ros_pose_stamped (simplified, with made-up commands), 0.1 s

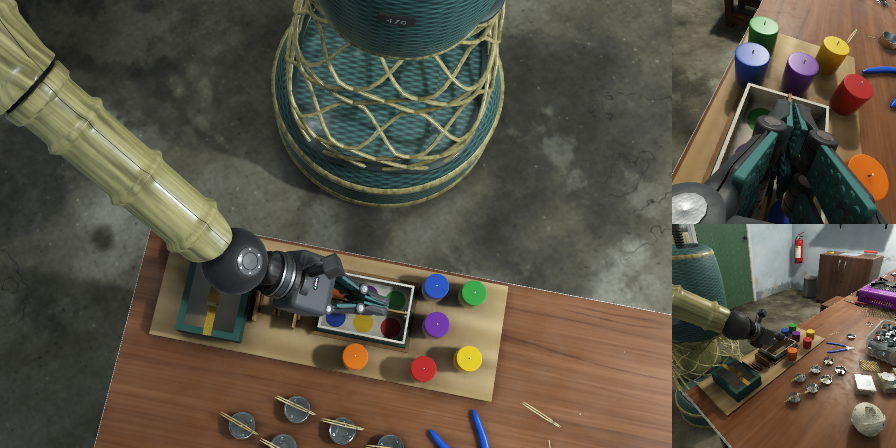R 646 25 61, 3 80 -61, 100 -4 0, 1. Camera 823 3 1236, -24 -4 -97, -16 99 0
pose: {position: {x: 0.6455, y: 0.0248, z: 0.0609}, orientation: {x: -0.644, y: -0.622, z: -0.320, w: 0.309}}
gripper: {position: 0.0012}

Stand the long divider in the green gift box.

pose: {position: {x: 0.6457, y: 0.0245, z: 0.0563}, orientation: {x: -0.644, y: -0.622, z: -0.319, w: 0.309}}
gripper: {position: 0.0003}
